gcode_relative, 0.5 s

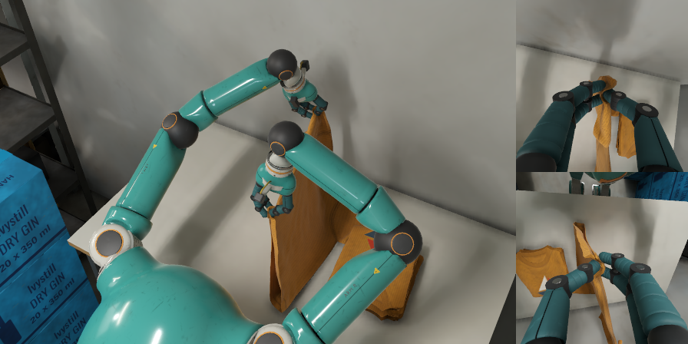R 346 -25 326, -4 19 -98, -15 97 20, 0, tips 0 -10 145, 12 3 147, -12 1 146. L 693 81 336, 48 -8 -87, 20 -96 20, 0, tips 0 9 145, 12 -3 146, -12 -4 146. Camera -362 -589 1327, 55 46 -70, 60 -80 -5

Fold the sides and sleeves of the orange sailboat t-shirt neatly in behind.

T1 G91 G1 X1.1 Y-5.7 Z6.7 A0.1 B0.0 C-0.3 S0.0
T2 G91 G1 X1.1 Y-7.5 Z6.9 A-0.2 B-0.4 C-0.5 S0.0
